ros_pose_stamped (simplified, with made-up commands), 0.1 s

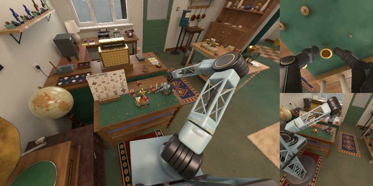R 702 -224 56, 0 0 -100, 34 94 0, 37, tips 0 -31 176, 30 124 157, 0 29 178, -30 121 161. Base. Head -8 49. Camera 17 192 910, 65 -9 -75, -14 -99 0
pose: {position: {x: 0.7019, y: -0.2245, z: 0.0564}, orientation: {x: -0.172, y: -0.985, z: 0.001, w: 0.000}}
gripper: {position: 0.0367}
thumb: {thumb_x: 0.0000, thumb_y: -0.0315, thumb_z: 0.1760}
index: {index_x: 0.0303, index_y: 0.1244, index_z: 0.1569}
middle: {middle_x: 0.0000, middle_y: 0.0285, middle_z: 0.1779}
ring: {ring_x: -0.0303, ring_y: 0.1205, ring_z: 0.1608}
base: {forward: 0.0000, left: 0.0000, turn_left: 0.000}
head: {pan: -0.140, tilt: 0.854}

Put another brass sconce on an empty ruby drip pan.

pose: {position: {x: 0.7018, y: -0.2245, z: 0.0564}, orientation: {x: -0.172, y: -0.985, z: 0.001, w: 0.000}}
gripper: {position: 0.0237}
thumb: {thumb_x: 0.0000, thumb_y: -0.0239, thumb_z: 0.1761}
index: {index_x: 0.0303, index_y: 0.1240, index_z: 0.1569}
middle: {middle_x: 0.0000, middle_y: 0.0209, middle_z: 0.1780}
ring: {ring_x: -0.0303, ring_y: 0.1245, ring_z: 0.1574}
head: {pan: -0.142, tilt: 0.854}
